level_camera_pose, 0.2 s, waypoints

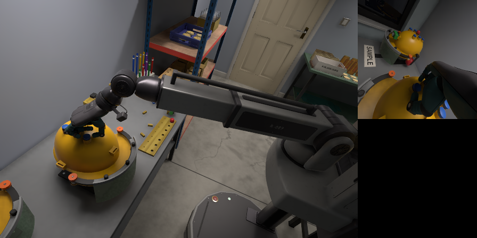R -208 511 441, -5 100 -1, -95 -5 -32, 14, tips 18 24 104, 17 72 106, 7 35 83, -8 30 72, -18 31 64. Base. Camera 782, 12 65 75, 98 -18 0
R448628360495600499405495468014t500500500i500500500m500500500r500500500l500500500 B500500500

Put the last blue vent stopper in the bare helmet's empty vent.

R448624361495600499405495469015t499500500m499502504r500501502l500501505
